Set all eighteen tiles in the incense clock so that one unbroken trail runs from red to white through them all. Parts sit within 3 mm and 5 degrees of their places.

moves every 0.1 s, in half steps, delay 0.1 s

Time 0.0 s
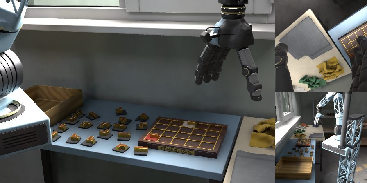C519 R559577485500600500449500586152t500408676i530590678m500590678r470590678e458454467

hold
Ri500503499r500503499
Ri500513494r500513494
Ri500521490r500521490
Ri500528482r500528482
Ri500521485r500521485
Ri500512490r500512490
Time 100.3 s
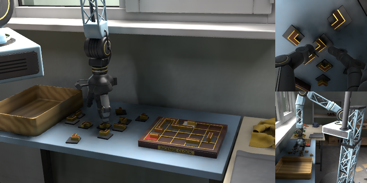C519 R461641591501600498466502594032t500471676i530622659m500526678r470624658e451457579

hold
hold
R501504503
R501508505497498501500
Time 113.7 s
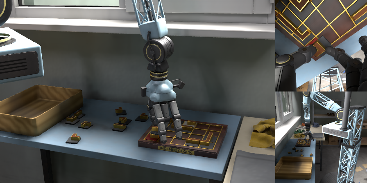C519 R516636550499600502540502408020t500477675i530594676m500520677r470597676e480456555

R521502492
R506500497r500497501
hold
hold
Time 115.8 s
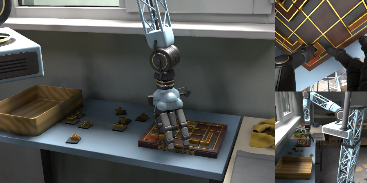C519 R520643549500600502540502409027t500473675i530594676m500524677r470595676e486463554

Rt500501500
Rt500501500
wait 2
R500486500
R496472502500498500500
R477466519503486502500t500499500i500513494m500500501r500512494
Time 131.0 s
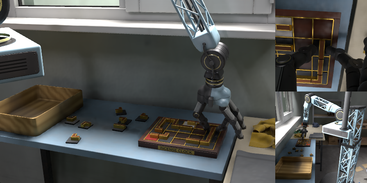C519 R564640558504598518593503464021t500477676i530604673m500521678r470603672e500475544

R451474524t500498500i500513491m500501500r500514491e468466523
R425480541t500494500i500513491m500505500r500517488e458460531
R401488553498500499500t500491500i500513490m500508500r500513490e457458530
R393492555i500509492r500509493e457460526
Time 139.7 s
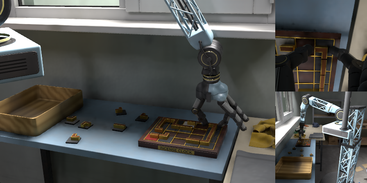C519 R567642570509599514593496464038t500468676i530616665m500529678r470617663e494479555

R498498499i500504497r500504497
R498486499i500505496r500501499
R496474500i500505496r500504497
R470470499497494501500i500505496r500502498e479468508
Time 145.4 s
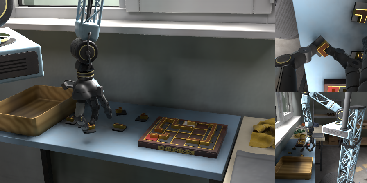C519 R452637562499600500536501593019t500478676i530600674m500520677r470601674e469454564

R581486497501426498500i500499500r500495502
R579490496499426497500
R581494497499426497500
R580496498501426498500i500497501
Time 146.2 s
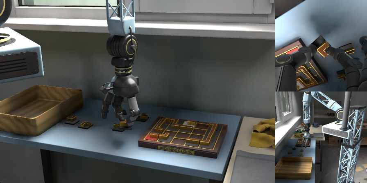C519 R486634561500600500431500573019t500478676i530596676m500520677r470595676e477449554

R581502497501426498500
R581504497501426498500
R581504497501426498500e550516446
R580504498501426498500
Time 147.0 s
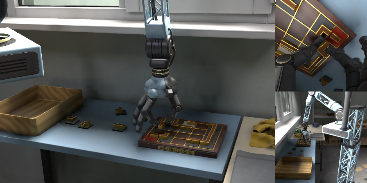C519 R519636560502600501403502474019t500478676i530596676m500520677r470595676e497456531

R526500499501478498500
R511500502500490500500
hold
R501500498500500500500
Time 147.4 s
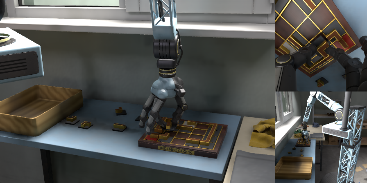C519 R524636560502600501408502460019t500478676i530596676m500520677r470595676e502458524

hold
hold
R500506500
R500516500502500501500
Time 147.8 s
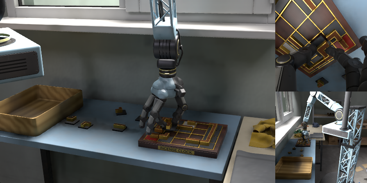C519 R524636560502600501408503460019t500478676i530596676m500520677r470595676e502458524

R499522502501500503500
R500524500
R498522499
R499516502
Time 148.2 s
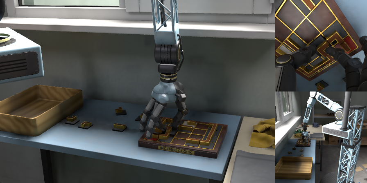C519 R524641560501600501408501460019t500478676i530596676m500520677r470595676e504462524

R500508500
R501506498t500507498i500499500m500490497
Rt500502499m500496499
R500500500t500499500i500501500m500501500
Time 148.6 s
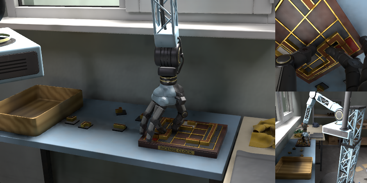C519 R524643560501600501408502460019t500478676i530595676m500520678r470595676e505464526

Ri500501500
Rt500499500m500501500
Rt500499500m500501500
Rt500497500m500503500
Rt500495500m500505500
Rt500496500
Rt500498500m500504500
Rm500503500
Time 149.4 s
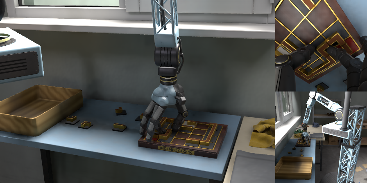C519 R524643560501600501408502460029t500472676i530596676m500525677r470595676e505464526

hold
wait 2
R500488500m500500501
R495474501m500499500
R475470511500494500500i500512494m500499500r500512494
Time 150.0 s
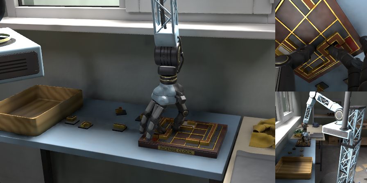C519 R524641560501600501408502460032t500472676i530596676m500527678r470595676e505464525

R451474524501488503500t500498500i500517491m500501500r500517491
R423482540500482504500t500496500i500517490m500503500r500517490
R403488550501478505500i500514490r500516489e461480554
R394492554501476505500i500510492r500514490e456484562
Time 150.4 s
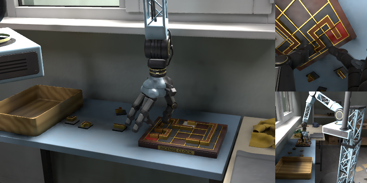C519 R512636566499600502413500451035t500470676i530612667m500528678r470611667e500458528

R392494553501476505500i500511491e459488557
R392496553501476505500r500506495
R392498553503476506500r500502498
R391498554503476506500
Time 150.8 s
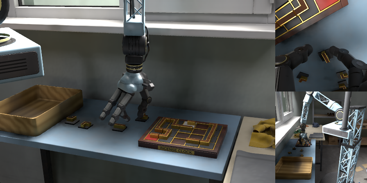C519 R489635578495600503423498436038t500468676i530623658m500529678r470623659e490455542

R392500553503476506500r500504496
R392502553504478505500
R392504553504476505500
R392506553503476506500
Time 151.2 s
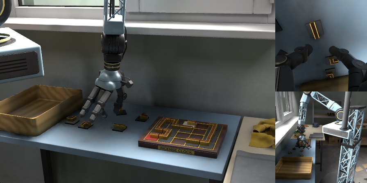C519 R466635589491600504435497424038t500468676i530624657m500529678r470622660e480455555

R393510551503476506500
R396514550504476505500
R395518552504476505500
R408518546504480505500
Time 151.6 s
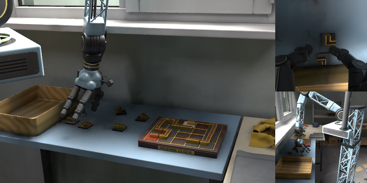C519 R443638600487599504450497413038t500468676i530624657m500529678r470622660e469458567

R429514535504484505500
R449510523503490502500
R468506516503494502500
R483502509502496501500
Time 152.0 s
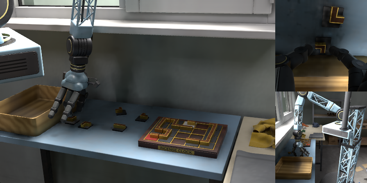C519 R428641607484599505460498409038t500468676i530624657m500529678r470622660e461462575

hold
hold
R500510500
R500520500502500501500
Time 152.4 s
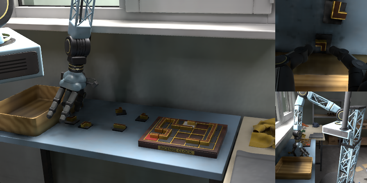C519 R427641608484599505461498408038t500468676i530624657m500529678r470622660e460463576

R500526500
R500526500
R499520502
R500512500t500502500m500499500r500503497
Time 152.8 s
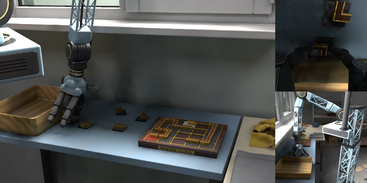C519 R427647608483598506461498408038t500468676i530624657m500529678r470622660e459467579

Rt500505500m500496500
hold
Rt500505500m500496500
R500500500500502500500t500505500m500496500
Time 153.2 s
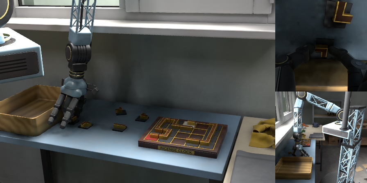C519 R427648608483598506461499408031t500472676i530624657m500526678r470621660e458468580

Rt500505500m500496500
R498500499500500500500t500501500m500498500
Rt500504498i500497503m500492497r500502499
Rt500508497i500493506m500487496r500497502
Rt500509496m500486495r500493505
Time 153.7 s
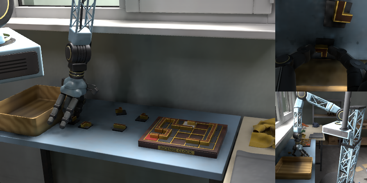C519 R427648608483598506460498408028t500474676i530624658m500525678r470621660e458468580

Rt500510497i500492506m500486496r500492506
R501496498i500492506r500492506
R501486498i500492506r500492505
R504474498500502500500i500492505r500492505
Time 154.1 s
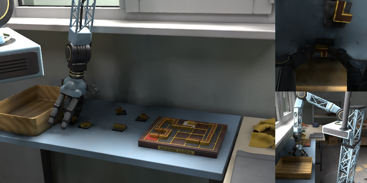C519 R427647608483598506460498408026t500475675i530615665m500524678r470614666e458468580

R519464491496514500500i500492505m500485495r500492505
R539462481494532499500i500493504r500492505
R561468471492550498500i500492504r500492505
R576476461489564496500r500493504
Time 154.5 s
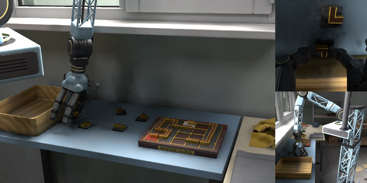C519 R431641606484599505450497413026t500475675i530606671m500524678r470604672e460462575

R585480457487572495500i500494503
R588482457489572496500i500494503
R587484454489572496500
R586486456491572495500
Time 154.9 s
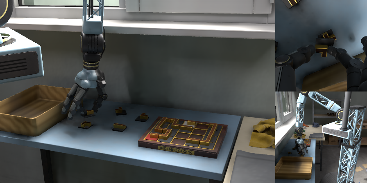C519 R449636597490599504414493449026t500475675i530598675m500524678r470598675e464455569

R588490457492572493500
R588492457492572493500e503488488
R588494457493572491500e504490489
R589496455495574492500e510496487
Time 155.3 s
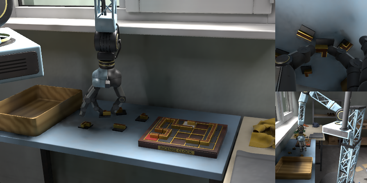C519 R467634588495600502400495501026t500475675i530595676m500524678r470598676e468452563

R589500455496574491500e514500488
R589500455498572492500e516502489
R589500455498574492500e516504489
R589500455499574490500
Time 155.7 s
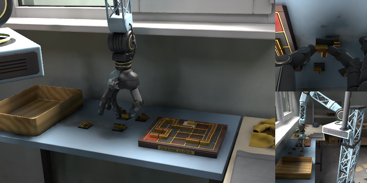C519 R486634578501600500415501552026t500475675i530595676m500524678r470598676e472451560

R589502455501572491500
R588502457502572489500
R589502455502572489500
R588504457504572489500
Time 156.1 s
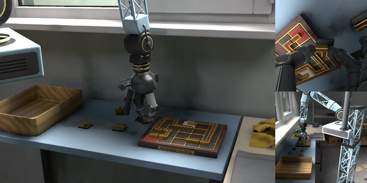C519 R506634569507600498456505589026t500475675i530595676m500524678r470598676e476453557

R586504456506570490500
R584504456506568490500
R573504462506560490500
R560504473505550491500
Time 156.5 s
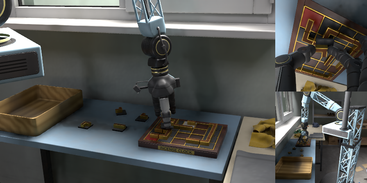C519 R524635559513599496508503600026t500475675i530595676m500524678r470598676e482456554

R543502479504536493500
R527500486503522495500
R512500491
hold
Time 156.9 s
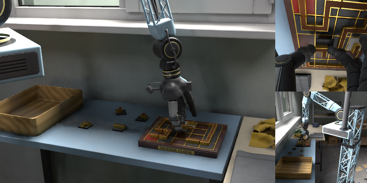C519 R534636554516599496536498593026t500475675i530595676m500524678r470598676e485458552

hold
hold
hold
R500506500
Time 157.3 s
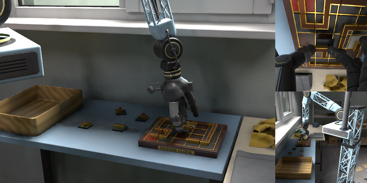C519 R535636554517598496536498593026t500475675i530595676m500524678r470598676e485458552

R499516497500498500500
R499524497
R501524498501498498500
R500520500
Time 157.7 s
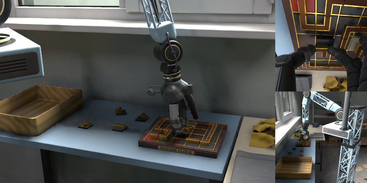C519 R535639554517598496535498594026t500475675i530595676m500524678r470598676e486461552

R500514500
R498510499
R498506499t500506498m500488496
Rt500502500m500496499
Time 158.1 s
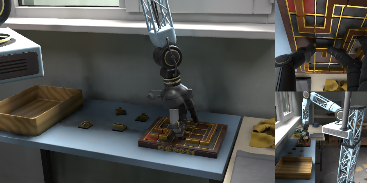C519 R535642554518598496535498594026t500475675i530595676m500524678r470598676e488464553

Rt500499500m500501500
hold
Rt500499500m500501500
Rm500501500
Rt500497500m500503500
Rt500495500m500504500
Rt500496500m500504500
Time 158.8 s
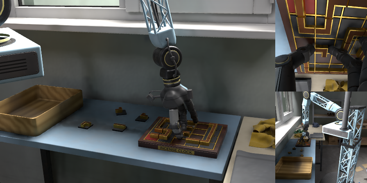C519 R535643554518598496535497594031t500473676i530595676m500527678r470598676e488464553

Rm500504500
hold
Rm500501500
Rm500499500
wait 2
R500488500
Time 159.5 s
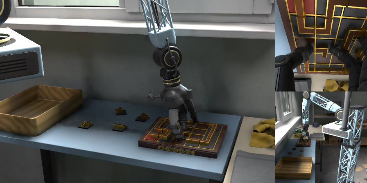C519 R535643554518598496535497594038t500469676i530595676m500530678r470598676e488464553

R496476502
R478470513499502502500i500505497m500499500r500505497
R455470525t500502500i500529481r500527481
R427478541497502501500t500505500i500529481m500495500
